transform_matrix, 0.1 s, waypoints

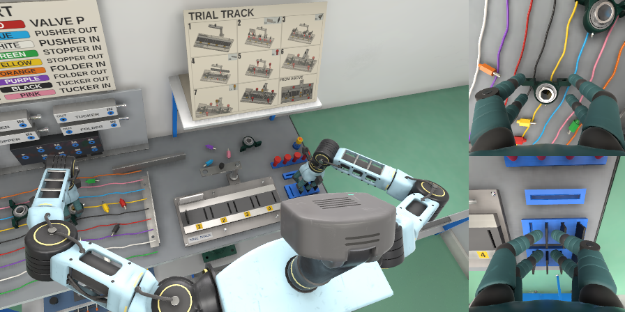R 393 -321 64, 0 0 -100, -1 -100 0, 12, tips 19 -14 131, 19 14 131, -19 14 131, -19 -14 131. L 506 495 55, -8 19 -98, 93 37 0, 64, tips 19 40 131, 19 -40 131, -19 -40 131, -19 40 131. Base. Camera -3 254 1107, 46 -29 -84, -30 -94 15
right matrix: 1.000 -0.005 -0.004 0.393 -0.005 -1.000 0.003 -0.321 -0.004 -0.003 -1.000 0.064; gripper: 0.012; thumb: 0.019 -0.014 0.131; index: 0.019 0.014 0.131; middle: -0.019 0.014 0.131; ring: -0.019 -0.014 0.131
left matrix: -0.366 0.928 -0.077 0.506 0.907 0.374 0.192 0.495 0.207 0.000 -0.978 0.055; gripper: 0.064; thumb: 0.019 0.040 0.131; index: 0.019 -0.040 0.131; middle: -0.019 -0.040 0.131; ring: -0.019 0.040 0.131
base: 0.000 0.000 0.000

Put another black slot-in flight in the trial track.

right matrix: 1.000 0.003 0.001 0.396 0.003 -1.000 -0.008 -0.319 0.001 0.008 -1.000 0.060; index: 0.019 0.013 0.131
left matrix: -0.358 0.931 -0.075 0.506 0.910 0.366 0.195 0.495 0.209 0.001 -0.978 0.055
